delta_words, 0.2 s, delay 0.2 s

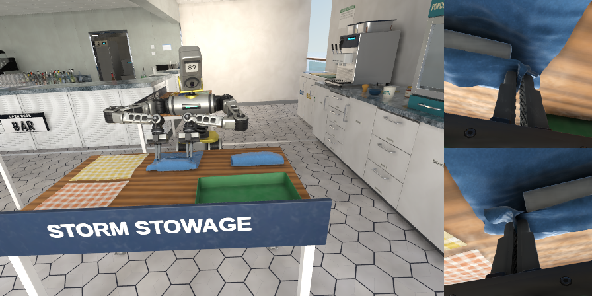R -383 510 1183, -1 87 -50, 100 -1 -2, 2. L -207 510 1180, -2 87 -50, 100 0 -3, 6. Base. Camera 1377, -2 38 93, 100 6 0

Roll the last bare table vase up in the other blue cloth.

R left 5 down 1 away 3 tipaway 0 open 20 L right 5 down 1 away 2 ccw 1 open 16 B500500500
